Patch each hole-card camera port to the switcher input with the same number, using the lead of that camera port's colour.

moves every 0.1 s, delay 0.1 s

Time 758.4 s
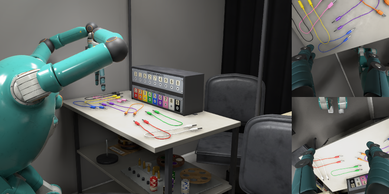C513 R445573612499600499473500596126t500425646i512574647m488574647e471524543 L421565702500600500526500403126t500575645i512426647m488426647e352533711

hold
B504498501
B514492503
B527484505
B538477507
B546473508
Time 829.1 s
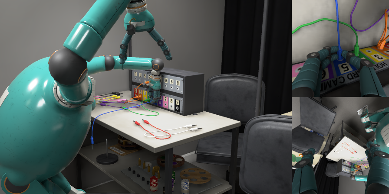C513 R498526490515594531404506527126t500425646i512574647m488574647e450527440 L509612696488595528453470583006t500511644i512488646m488488646e443556697

hold
hold
hold
hold
hold
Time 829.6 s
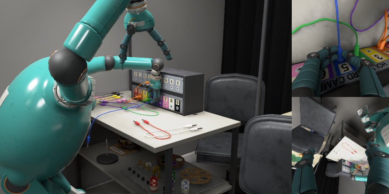C513 R498526490515594531404506527126t500425646i512574647m488574647e450527440 L509612696489595528453470583006t500511644i512488646m488488646e443556697

hold
hold
hold
hold
hold
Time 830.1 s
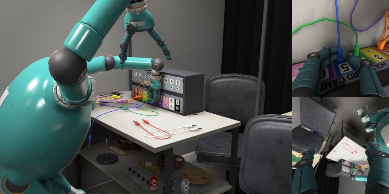C513 R498526490515594531404506527126t500425646i512574647m488574647e450527440 L509612696489595528453470583006t500511644i512488646m488488646e443556697

hold
hold
hold
hold
hold
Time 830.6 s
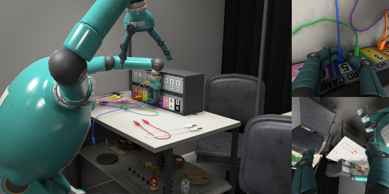C513 R498526490515594531404506527126t500425646i512574647m488574647e450527440 L509612696489595528453470583006t500511644i512488646m488488646e443556697

hold
hold
hold
hold
hold
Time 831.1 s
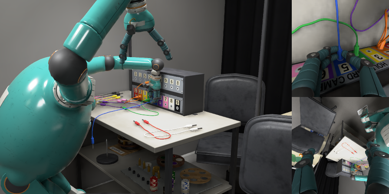C513 R498526490515594531404506527126t500425646i512574647m488574647e450527440 L509612696489595528453470583006t500511644i512488646m488488646e443556697

hold
hold
hold
hold
hold
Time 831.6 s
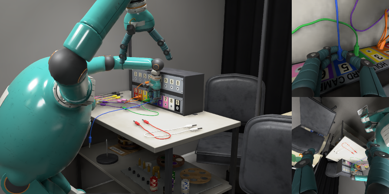C513 R498526490515594531404506527126t500425646i512574647m488574647e450527440 L509612696489595528453470583006t500511644i512488646m488488646e443556697

hold
hold
hold
hold
hold
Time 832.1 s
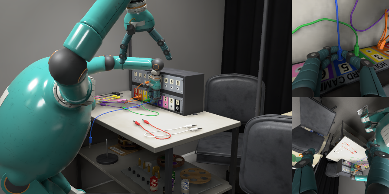C513 R498526490515594531404506527126t500425646i512574647m488574647e450527440 L509612696489595528453470583006t500511644i512488646m488488646e443556697

hold
hold
hold
hold
hold
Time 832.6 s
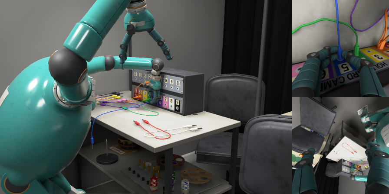C513 R498526490515594531404506527126t500425646i512574647m488574647e450527440 L509612696489595528453470583006t500511644i512488646m488488646e443556697

hold
hold
hold
hold
hold
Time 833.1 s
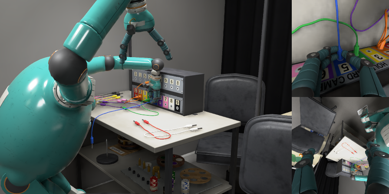C513 R498526490515594531404506527126t500425646i512574647m488574647e450527440 L509612696489595528453470583006t500511644i512488646m488488646e443556697

hold
hold
hold
hold
hold
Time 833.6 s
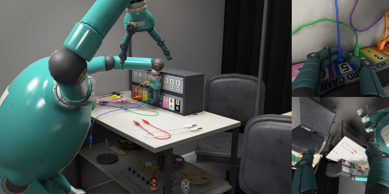C513 R498526490515594531404506527126t500425646i512574647m488574647e450527440 L509612696489595528453470583006t500511644i512488646m488488646e443556697

hold
hold
hold
hold
hold
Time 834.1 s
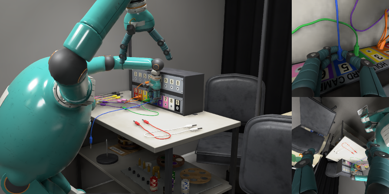C513 R498526490515594531404506527126t500425646i512574647m488574647e450527440 L509612696489595528453470583006t500511644i512488646m488488646e443556697

hold
hold
hold
hold
hold
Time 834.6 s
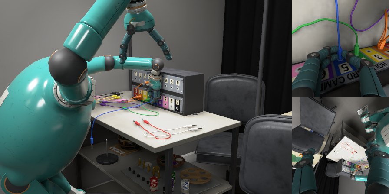C513 R498526490515594531404506527126t500425646i512574647m488574647e450527440 L509612696489595528453470583006t500511644i512488646m488488646e443556697

hold
hold
hold
hold
hold
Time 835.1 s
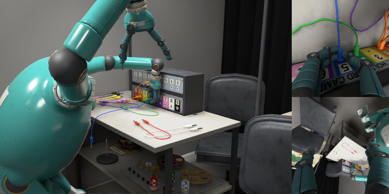C513 R498526490515594531404506527126t500425646i512574647m488574647e450527440 L509612696489595528453470583006t500511644i512488646m488488646e443556697

hold
hold
hold
hold
hold
